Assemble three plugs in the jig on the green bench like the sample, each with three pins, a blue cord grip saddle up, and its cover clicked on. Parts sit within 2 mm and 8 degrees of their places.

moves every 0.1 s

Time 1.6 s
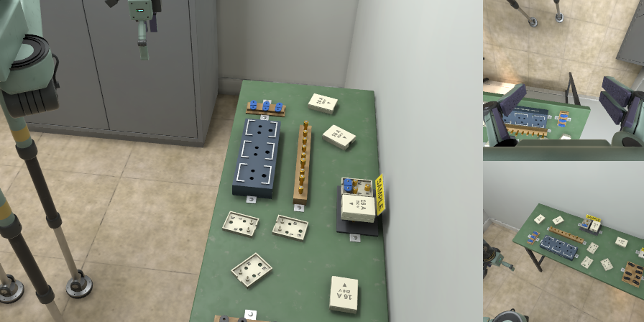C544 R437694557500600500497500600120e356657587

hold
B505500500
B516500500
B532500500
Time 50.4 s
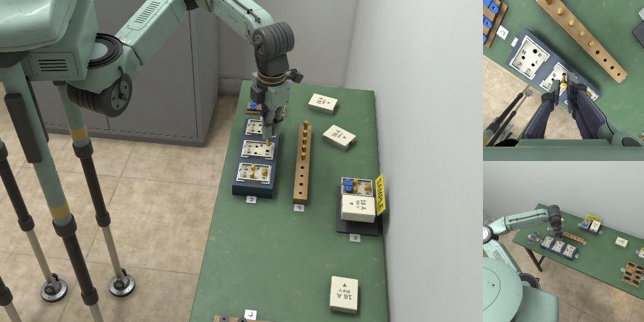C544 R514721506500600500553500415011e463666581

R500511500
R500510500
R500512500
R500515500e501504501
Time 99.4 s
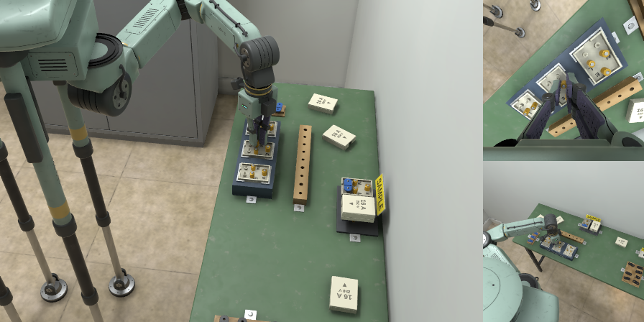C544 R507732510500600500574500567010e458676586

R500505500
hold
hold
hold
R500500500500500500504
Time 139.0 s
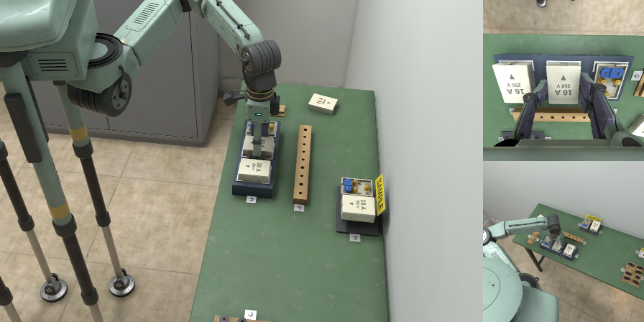C544 R508732507500600500513500599053e460669583

hold
hold
hold
hold
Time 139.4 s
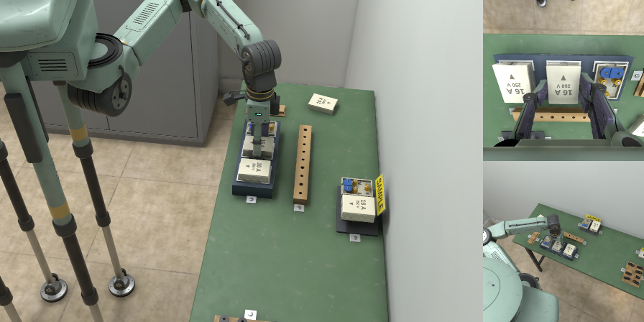C544 R508732507500600500513500599053e460669583

hold
hold
hold
hold
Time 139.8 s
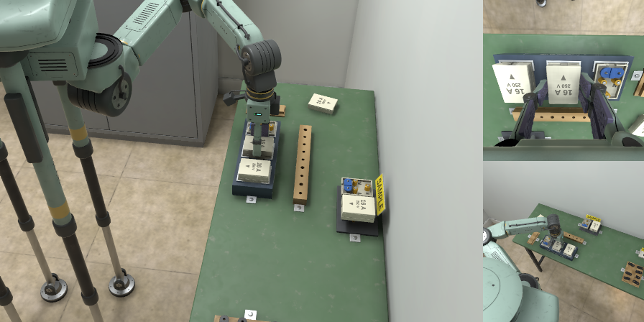C544 R508732507500600500513500599053e460669583

hold
hold
hold
hold
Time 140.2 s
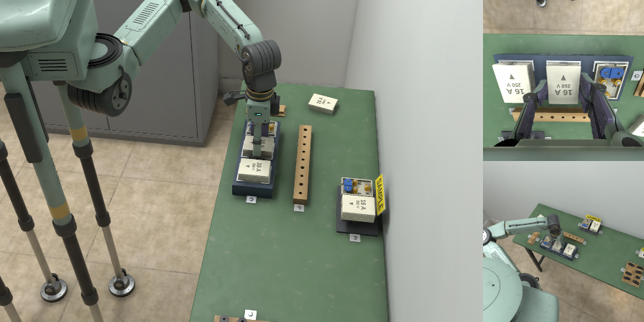C544 R508732507500600500513500599053e460669583

hold
hold
hold
hold
R500505500
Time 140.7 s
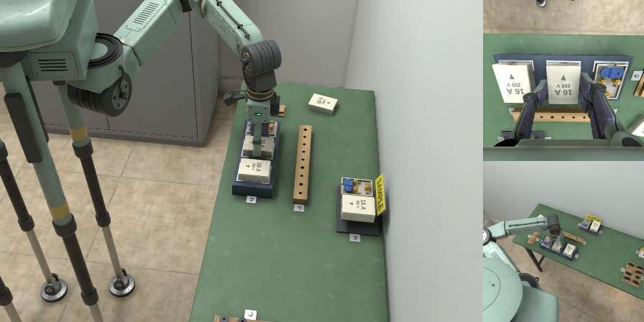C544 R508732507500600500513500599053e460669583

R500507500
R500509500
R500510500
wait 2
R500506500
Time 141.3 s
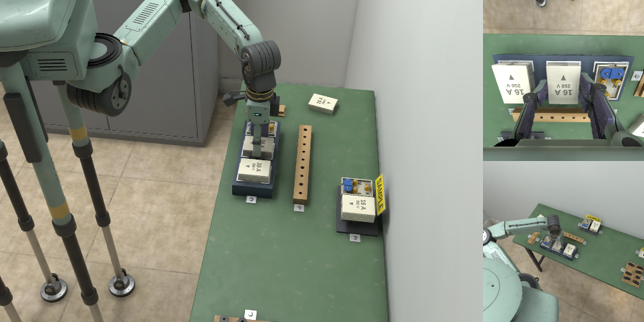C544 R508732507500600500513500599053e460669583

R500502500500500500510
R500501500500500500506
hold
hold
R500499500
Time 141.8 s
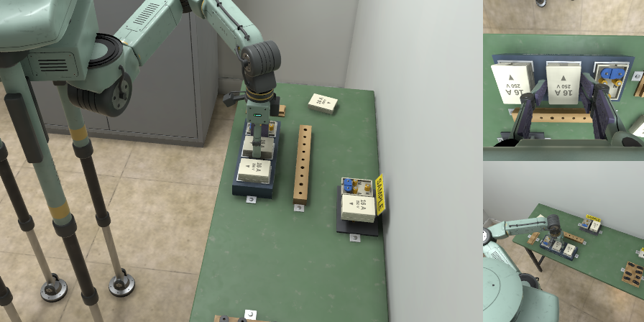C544 R508732507500600500513500599059e460669583

R500493500
R501487501500500500505
R504487505
R509490510500502500500e496495501
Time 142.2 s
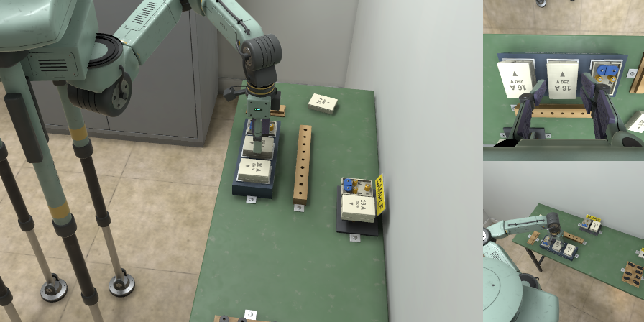C544 R509728508500600500513500599064e459668583

R520494524500504500500e494500503
R530498537500505500500e493506505
R537500544500506500500
R539500545500507500500
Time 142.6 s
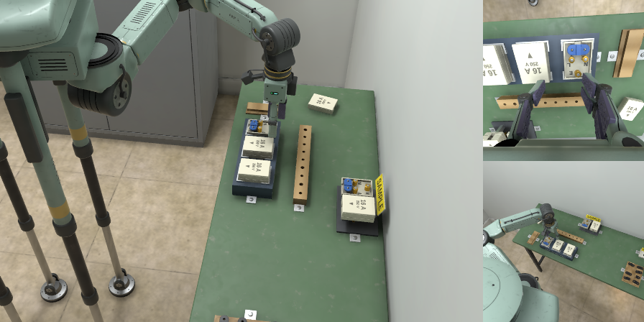C544 R521726521500600499520501598064e457670585

R539501546501507500500
R540501548501507500500e505506499
R541500548501507499500e508505497
R540500546500507499500e512506495
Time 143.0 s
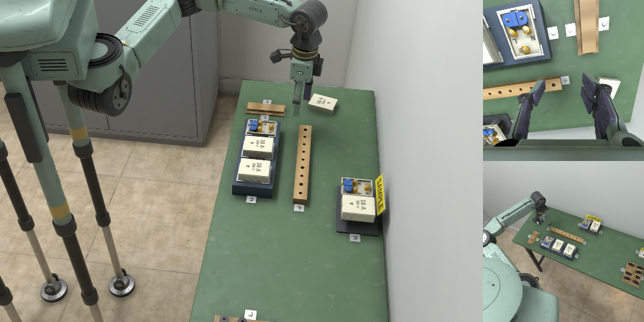C544 R538726542499600499531501595064e459674585

R538506544501507499500e515507493
R535512541501506499500e516507492
R528519533501505499500
R519522521501504499500
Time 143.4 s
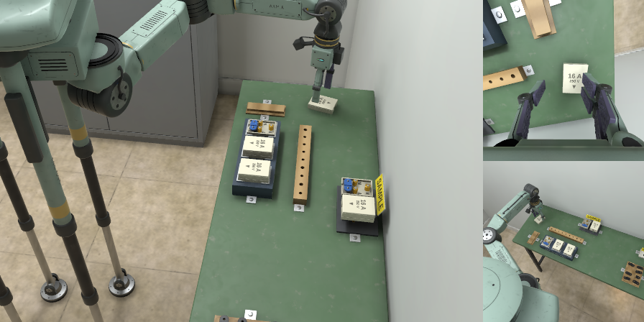C544 R552731559499600499539501592064e466677582

R511518512
R506510504
R502504501
R500503500
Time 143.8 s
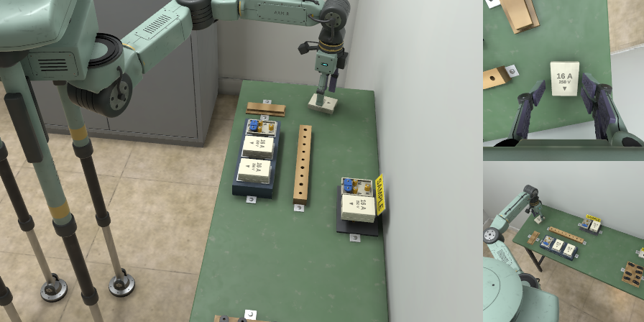C544 R556736562500600500541500591064e468681581

hold
hold
hold
R500507501
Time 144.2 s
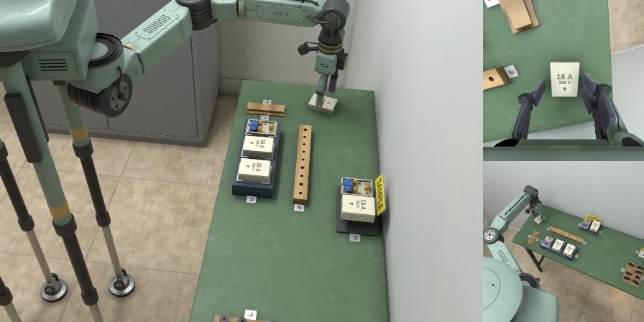C544 R555737562500600500541500591064e467681581

R500514502
R500515501
R500511500
R500506500
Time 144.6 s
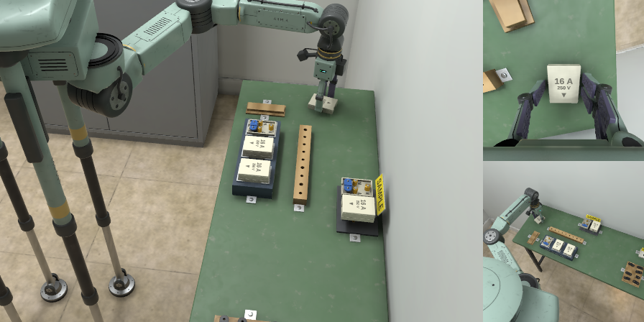C544 R555742563500600500541500591064e467684582

hold
hold
R500500500500500500480
hold
